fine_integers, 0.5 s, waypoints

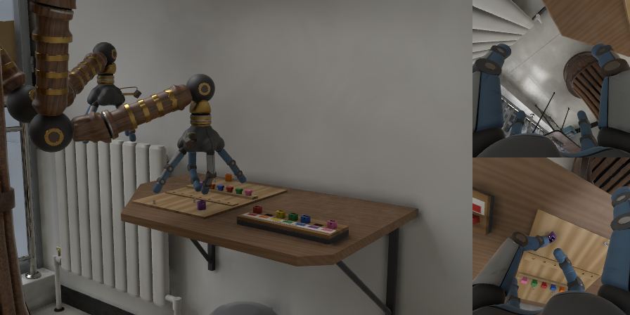R 412 -415 75, 0 0 -100, 52 85 0, 21, tips 0 -20 178, 136 0 165, 0 20 178, -137 0 165. L 592 84 175, 0 0 -100, 0 -100 0, 195, tips 0 110 179, 110 0 179, 0 -110 179, -110 0 179. Camera -939 -1261 432, 87 47 -17, 48 -88 0
41193,-41547,7489,-8505,-30203,20,2092,0,-2017,17789,13630,2,16489,-4,2035,17755,-13670,3,16522,59156,8439,17493,-31403,-1,20,19540,0,10978,17883,10975,5,17883,1,-10975,17883,-10982,5,17879

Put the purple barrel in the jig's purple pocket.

41250,-41546,4566,-8755,-30114,-5,2110,0,-2010,17788,13640,2,16479,-4,2022,17757,-13600,2,16488,59153,8466,17484,-31403,-8,18,19540,0,10978,17883,10975,5,17883,1,-10975,17883,-10982,5,17879
